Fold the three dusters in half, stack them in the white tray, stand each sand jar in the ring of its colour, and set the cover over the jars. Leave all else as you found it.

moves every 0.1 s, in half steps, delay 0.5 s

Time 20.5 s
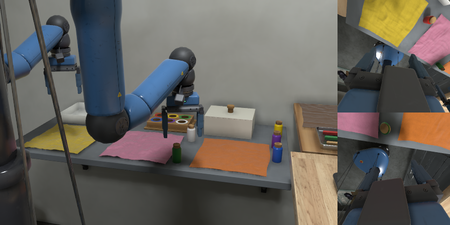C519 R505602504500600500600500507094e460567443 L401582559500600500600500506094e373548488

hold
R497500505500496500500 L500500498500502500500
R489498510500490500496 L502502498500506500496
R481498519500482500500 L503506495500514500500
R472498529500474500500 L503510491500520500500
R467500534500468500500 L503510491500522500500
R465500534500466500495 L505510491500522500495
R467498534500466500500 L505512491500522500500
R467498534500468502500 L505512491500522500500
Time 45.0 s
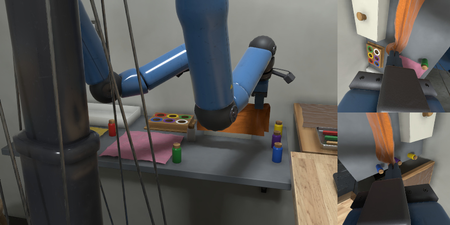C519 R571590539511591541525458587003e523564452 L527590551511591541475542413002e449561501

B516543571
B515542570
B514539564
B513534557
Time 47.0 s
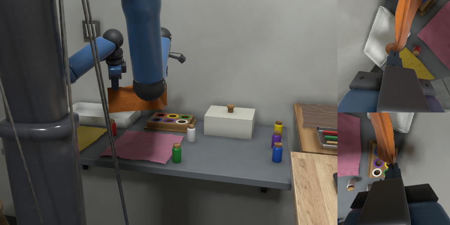C519 R483590612492591541482458589003e480564513 L439590604492591541517542411002e392561523

hold
hold
hold
hold
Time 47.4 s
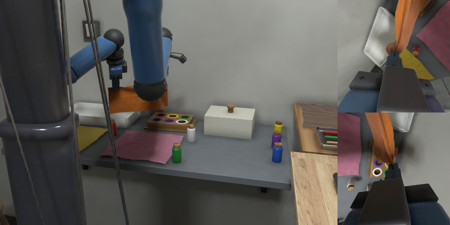C519 R484590612491591541482458589003e480564513 L440590603492591541517542411002e392561523

R491500506500502500500 L491500510500502500500
R480500511500506500500 L481500521500506500500
R468500517502510500500 L469500534502510500500
R459500523502512500500 L459500543502512500500
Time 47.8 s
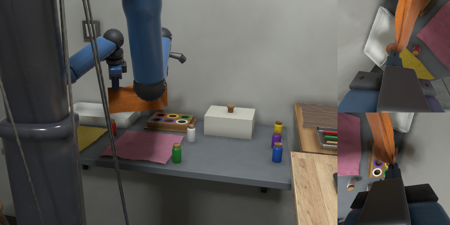C519 R483590612492591541482458589003e480564513 L439590603492591541517542411002e392561523

R456500526502514500500 L455500546502514500500
R456500528502514500500 L455500548502514500500
R456502526502514500500 L455502548502514500500
R456500526502514500500 L457502548502514500500
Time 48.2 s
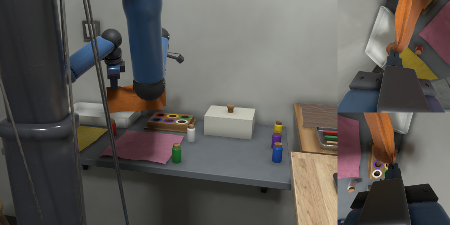C519 R481591614493591542485458589003e480563513 L437590606493591542514542410002e392561524

R456500526502514502500 L457500548502514500500
R456500526502514502500 L457500548502514500500
R456502526502514500500 L457500548504512499500
R456500526502514500500 L457500548504512501500
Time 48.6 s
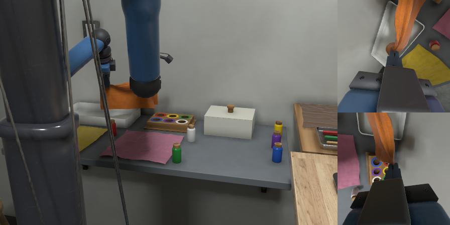C519 R471591619498590543494456590003e477562517 L427591617498590543505543410002e388561526

R456500526502514500500 L455500546502514502500
R458500525502514500500 L455500546502514500500
R456500526502514500500 L457500548502514500500
R456500526502514502500 L457502546502514500500
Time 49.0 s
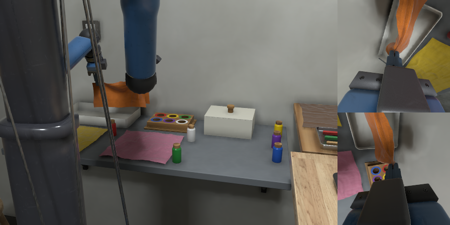C519 R461591625502589545504455589003e473560522 L418591627503590544495544410002e385560531

R460504525502516502500 L459504547502514500500
R464508526502514500500 L461508547502514500500
R472512525502510500500 L472512539502510500500
R483518521504504499500 L485518529504506499500
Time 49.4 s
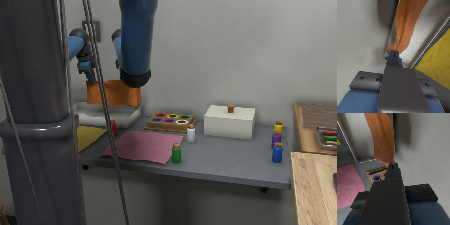C519 R451592631508589545514454588003e468557528 L408591638507589545486546412002e382559536

R495522517 L495522521
R502524514504500499500 L503522516504500499500
R507524515 L507524515504500499500
R507526515502500500500 L506526513504500499500
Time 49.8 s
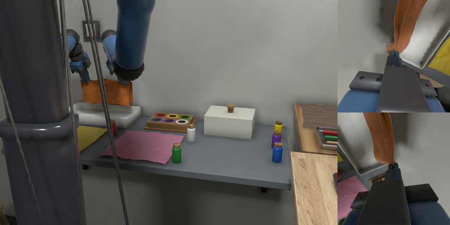C519 R443593637512588545523453585003e462553534 L399593648512588545477547415002e379556543

R504524513502500500500 L504524513
R502522512 L504522513
R502520514 L504520513
R504518513 L504518512
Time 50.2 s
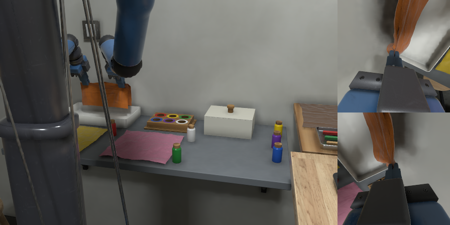C519 R442598640513587547524451584003e461551537 L398598653514587547476549416002e378554546

R504516510 L504516510
R503510506 L503510508
R501504504
R500500500 L500500500
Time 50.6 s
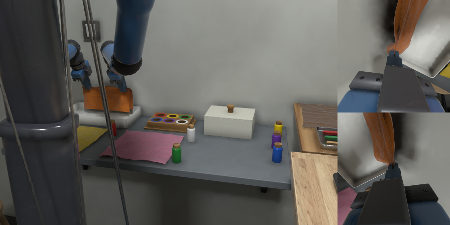C519 R442604644514587548523450583003e460550539 L399604656514587548477550417002e378553548

hold
hold
hold
hold
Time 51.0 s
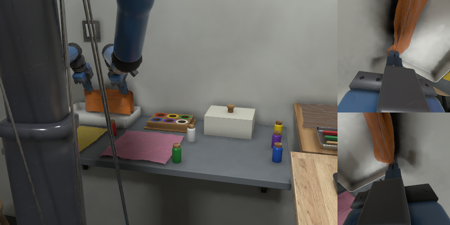C519 R443607646513587548523450583003e460548542 L400607658514586548477550417002e379551551

hold
hold
R499504496 L497502496
R497508492 L497508492
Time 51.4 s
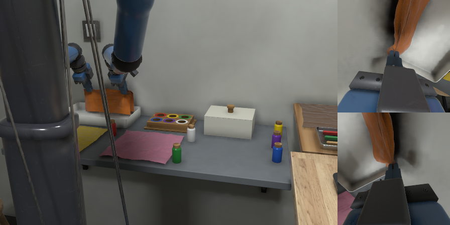C519 R443607646513587548523450583003e460548542 L400607658514586548477550417002e379551551

R496512488 L496512487
R493514485500502500500 L493514483500500502500
R493514481 L493514481498500502500
R492514479498500500500 L492514479
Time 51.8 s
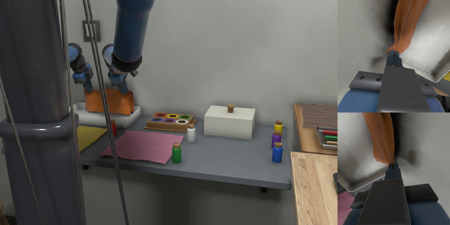C519 R443607646513587548523450583003e460548542 L400607658514586548477550417002e379551551

R492512477496500501500 L492512477496500501500
R492510477 L494510477
R494510477496500501500 L494510477496500501500
R494512477496500503500 L492512477
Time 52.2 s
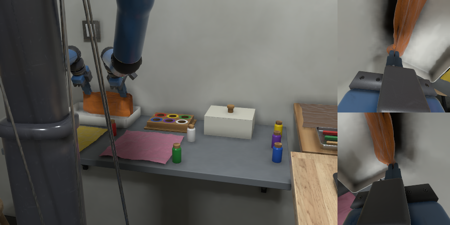C519 R442610643514587548524450583003e460549540 L399610655513587548476550417002e378552549

R492512479496500503500 L492514479496500501500
R494516479496500501500 L494516479496500503500
R494518479496500501500 L494516479496500503500
R494518479496500501500 L494518479496500501500
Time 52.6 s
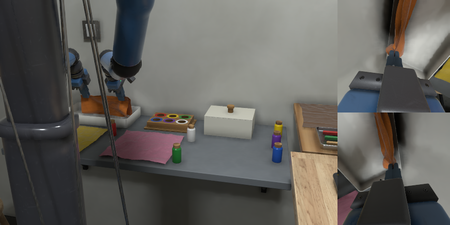C519 R440613638514588546524452584003e460551537 L397612650513588546476548415002e378555545

R495516481496500501500 L495516481494500501500
R495518483496500503500 L495518483
R495520483494500503500 L495520483496500501500
R495518481494500501500 L495520481494500501500
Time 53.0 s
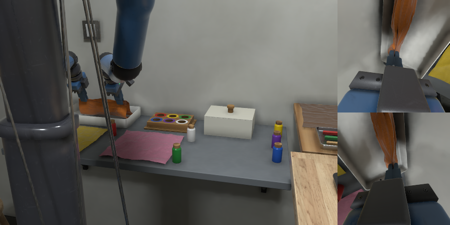C519 R439616633513589543525455586003e460553534 L396616645512589544476545414002e377557542

R495518481496500501500 L495518481494500503500
R495520483496500501500 L493518483496500503500
R495520483494500501500 L495520483496500501500
R495520485494500503500 L495520485494500501500
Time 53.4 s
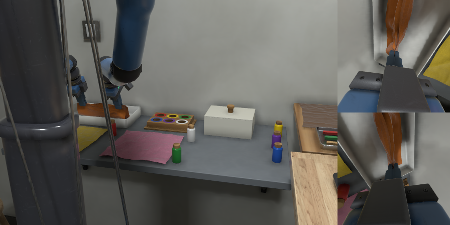C519 R438620629511591541525458587003e461554532 L395620641511591541475542413002e377558539

R495520485494500503500 L495522485494502503500
R496522487 L496520487494502503500
R496518490496500501500 L496516488496500501500
R499510492 L497512492
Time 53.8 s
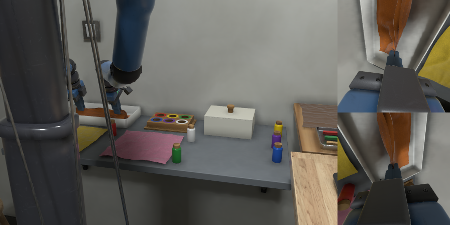C519 R437624625511592537525461589003e461555531 L393624637510592537475539411002e376559537

R499504496 L499506496498500500500
hold
hold
L500500500
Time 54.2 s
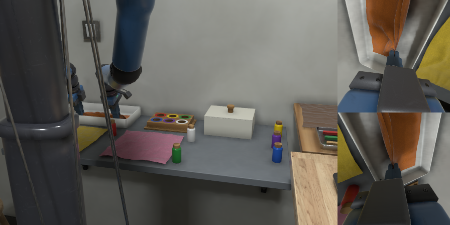C519 R436629622510594534526465590003e460555531 L393629634509594533474535410002e376559537

hold
hold
R498498500
hold
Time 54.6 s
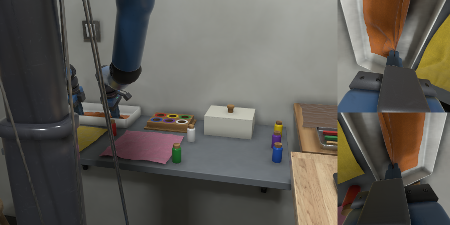C519 R436630621509594533526466590003e460555531 L392630634509594532474534409002e376559537

hold
hold
R500498500500500500521 L500500500500500500522
hold
R500500500
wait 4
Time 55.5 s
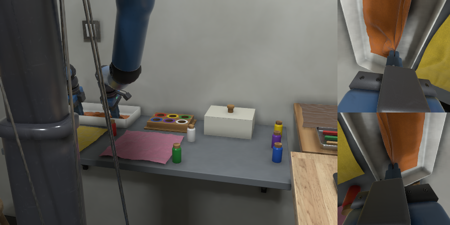C519 R435630622510594533526465590003e460555531 L392630634509594532474534409002e376559537

hold
R500494498 L500494498
R500486498 L500486498
R499478496 L499480496
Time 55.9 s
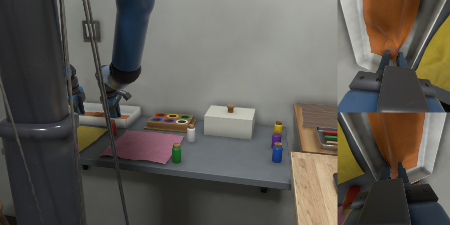C519 R435630622510594533526465590024e460555531 L392630634509594532474534409024e376559537

R501474496498500500500 L499474496502500500500
R501472496 L499470496
R501470494 L499468496
R498462490496500501500 L499462492496498501500
R496454488492500501500 L498454488492498501500
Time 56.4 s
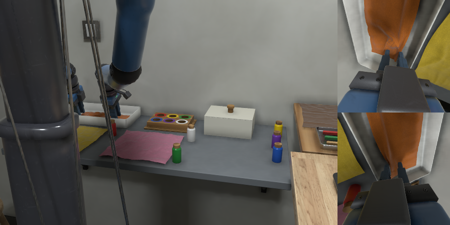C519 R435628622509594533526465590024e460555530 L392628634509594532474534409024e376559537

R493452483490500504500 L493454483490500502500
R488458474490500504510 L487458472490500504509
R474470454488500504500 L476470451487500504500
R463482433484500503518 L465482433485500505517
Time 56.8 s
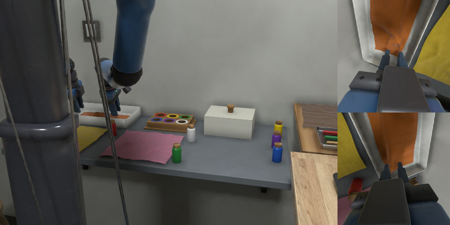C519 R436622620509594532526467591024e461556529 L392622633509594533474534410024e376560534

R459492424484500503500 L457492426485500505500
R457498424485500505518 L457500424485500505516
R457500424485500505500 L457502424485500505500
R457500426485500505506 L457502426485500505506
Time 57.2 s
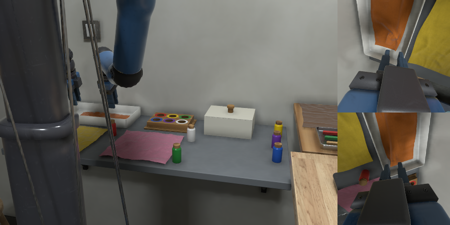C519 R433612615507596526526474593024e461557527 L390612627507596526474527407024e375560533

R460508428485500505500 L460508428485500505500
R463514433487500504500 L464514431487500504500
R470524440488500504500 L470524440488500502500
R477530449490500504500 L475530449490500502500
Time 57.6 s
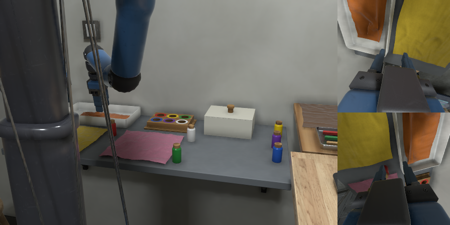C519 R424610599504599514527485595050e460559522 L381611611504599515473515405050e373563525

R484528462 L484528462494500503500
R490518475496500501500 L490520475496500503500
R494508489
L500502498
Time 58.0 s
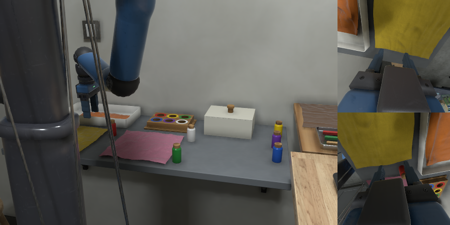C519 R416613584501600504527496596056e460561516 L373613596501600505473505404056e371566515

L500500500
hold
hold
hold
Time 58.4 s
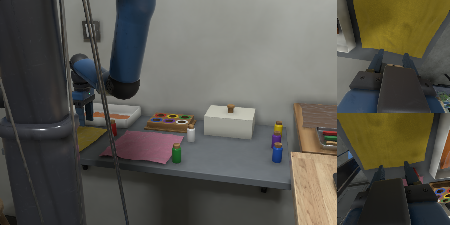C519 R413618576500600500527500596056e460562512 L369618588500600500473500404056e371567509

R504508497 L500508500
R506520497 L500518500
R509532494 L498530498
R511540494 L496536499
R511542494 L498538498
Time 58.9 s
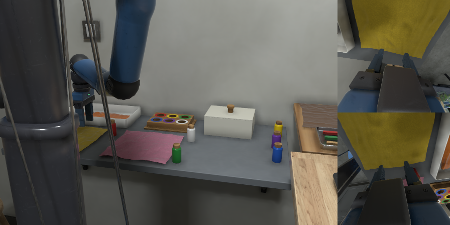C519 R412618576500600500527500596056e460562512 L369618588500600500473500404056e371567508

R507538495 L498538498500502500500
R504532497 L500534498
R502528500 L500528500
R500520500 L500520500
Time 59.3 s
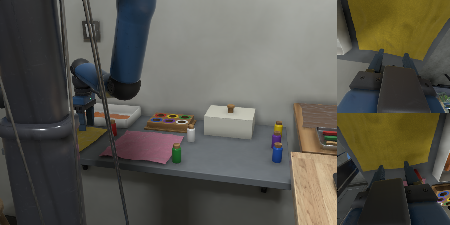C519 R414623575500600500527500596056e461562512 L369623588500600500473500404056e371567508

R500514500 L500514500
hold
hold
hold
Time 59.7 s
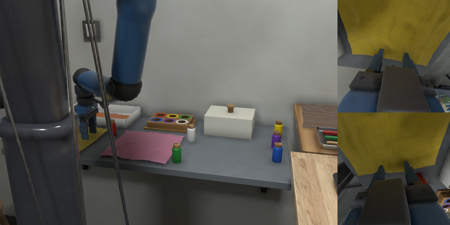C519 R415631575500600500527500596056e462563511 L369631588500600500472500404056e370567508

hold
L500500500
R500502500 L500502500
R500506500 L500504500
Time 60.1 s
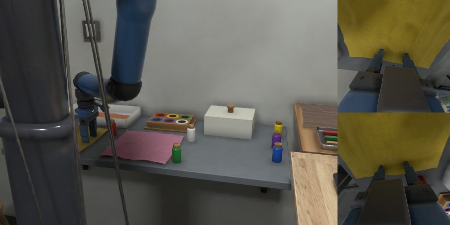C519 R415634575500600500527500596056e462563511 L369634588500600500472500404056e370567508

R500506500
R500506500
R500506500 L500502500
L500504500
L500506500
R500504498 L500506500
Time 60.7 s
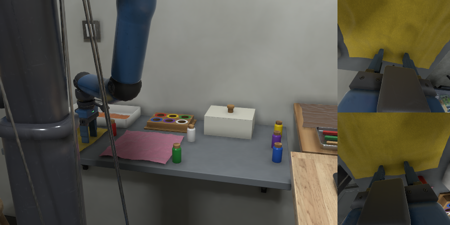C519 R415635575500600500527500596056e462563511 L369634588500600500472500404056e370567508

R500506498 L500506500
L500508500
hold
L500506500
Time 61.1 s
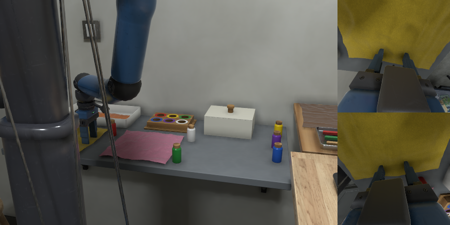C519 R415635575500600500527500596056e461563511 L369635588500600500472500404056e370566508

hold
hold
hold
hold
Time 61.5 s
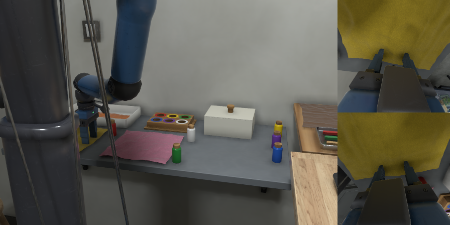C519 R415635575500600500527500596056e461562511 L369635588500600500472500404056e370566509

hold
R500506500500500500492 L500506500500500498492
hold
L500504500
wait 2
L500506500
R500506500500500502491 L500506500500500500492
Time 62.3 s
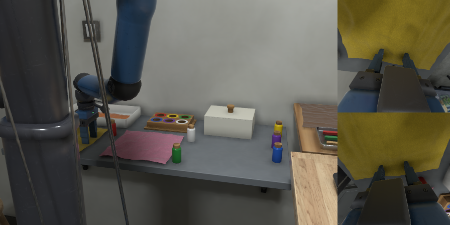C519 R415635575500600500527500596056e461562511 L369635588500600500472500404054e370566509

hold
R502504500500500500500 L500504500
R502506500
R502506500500500500492 L500504500500500500490
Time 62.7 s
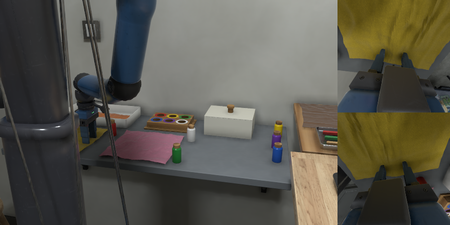C519 R415635575500600500527500596049e461563511 L369635588500600500472500404049e370566509

hold
L500506500
hold
R502506500500500500490 L500504500500500500492
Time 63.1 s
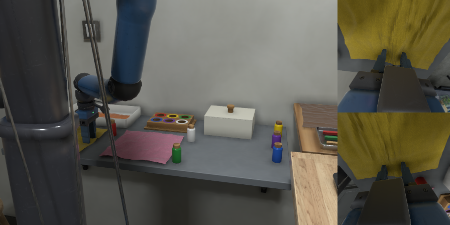C519 R415635574500600500527500596040e462563511 L369635588500600500472500404041e370567509

hold
hold
hold
R502506500500500500492 L500506500500500500491
hold
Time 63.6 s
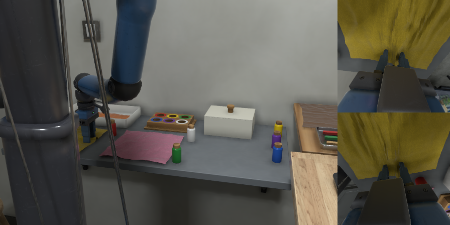C519 R415635574500600500527500596033e462563511 L368635588500600500472500404032e370566509

L500504500
hold
R500506500500500498492 L500504500498500500493
hold
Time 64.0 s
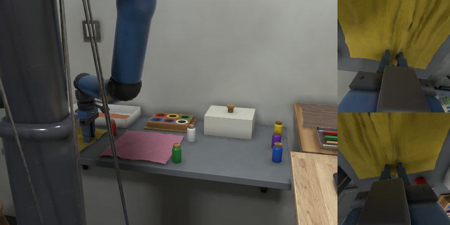C519 R415635574499600500527500596018e462563511 L368635588500600500472500404019e370567509

R502506500 L500506502
hold
R502506500500500500495 L500504502500500498495
L500504502500500498495
L500506502
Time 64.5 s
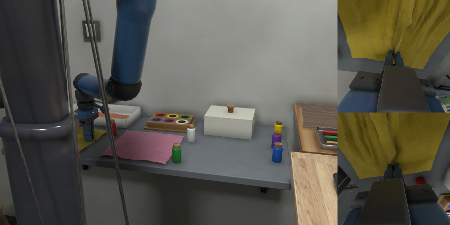C519 R415635575500600500528500596009e462563511 L368635588500600500472500404009e370566509

hold
hold
R502508500498500500490
hold
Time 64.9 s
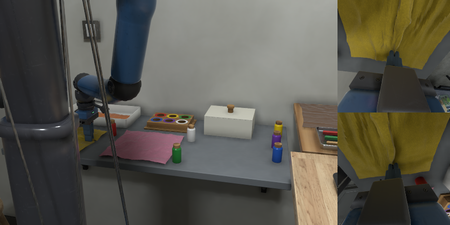C519 R415635575500600500528500596003e461563511 L369635588500600499473499404003e370566509

R502506500
hold
hold
hold
hold
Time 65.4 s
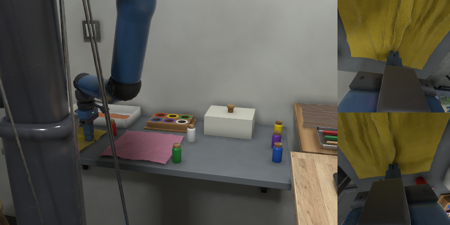C519 R415635575500600500528500596003e461563511 L369635588500600499473500404003e370566509

hold
hold
hold
L500508502
L500506502
hold
R502508500
hold
R502506500
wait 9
R502508500
hold
R502506500
L500508502
hold
L500506502
hold
hold
hold
R502508500
hold
R502506500
hold
hold
hold
hold
hold
hold
R502508500
hold
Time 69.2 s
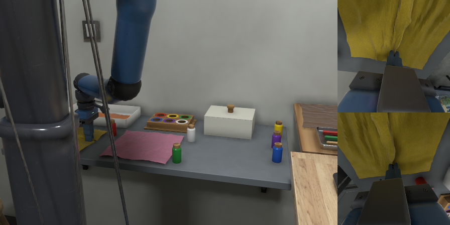C519 R415635575500600500528500596003e461563511 L369635588500600499473500404003e370566509

R502506500
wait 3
R502504500 L500504502
R502502500 L500502502502500500500
R502498500 L500500502
R502496500 L500496502
R502492500 L500492502
R502490500 L500490502
R502488500502500500500 L500488500
R500484500 L500484500502500500500
R500472500504500497500 L500472500504500499500
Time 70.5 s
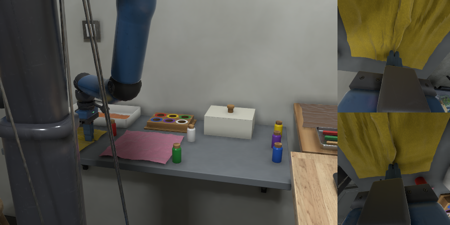C519 R415635575500600500527500596003e462563511 L369635588500600500473500404003e370567508

R500462500506500497500 L500460500506500499500
R500456500508500499500 L500456500506500499500
R500454500506500499500 L500456500506500499500
R500454502506500497500 L500454502506500499500
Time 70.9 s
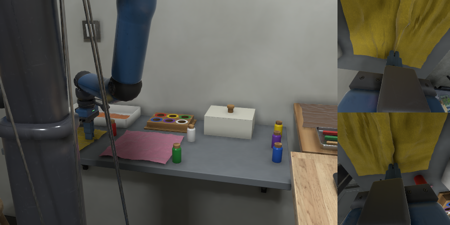C519 R416633575500600500528500596002e462563511 L369633588500600500473500404003e370567508

R501456504506500497500 L500454502506500497500
R503456506506500499500 L503456506506500497500
R503456508506500499500 L504456510506500499500
R507454515512500496500 L507452515510500498500
